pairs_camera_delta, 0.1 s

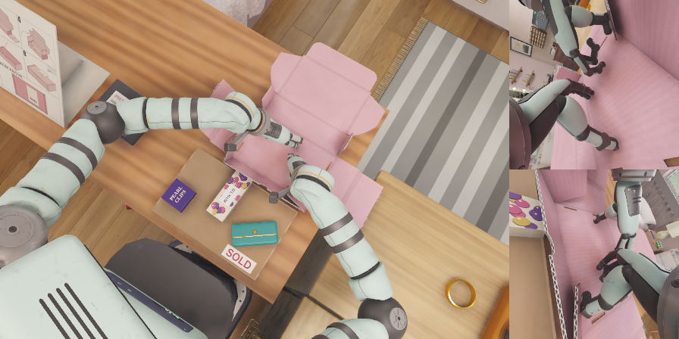R 96 25 988, -1 44 90, -7 -90 44, 30, tips 12 10 91, 13 70 91, 5 36 63. L 64 -82 1020, 9 1 100, -95 -30 9, 81, tips 12 12 101, 18 -89 104, 3 -90 105. Base. Camera 976, 2 -25 -97

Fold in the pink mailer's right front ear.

R: position x=+31 y=-10 z=-18 rotation rx=+7.8 ry=-0.6 rz=+0.4 grip=+1 thumb thumb_x=+0 thumb_y=-1 thumb_z=+0 index index_x=+0 index_y=+0 index_z=+0 middle middle_x=+0 middle_y=+0 middle_z=+0 | L: position x=-2 y=+2 z=+16 rotation rx=+0.3 ry=-1.2 rz=+0.3 grip=-7 thumb thumb_x=+5 thumb_y=-5 thumb_z=+2 index index_x=+4 index_y=+15 index_z=+3 middle middle_x=+0 middle_y=+0 middle_z=+0 | base forward=+0 left=+0 turn_left=+0.0
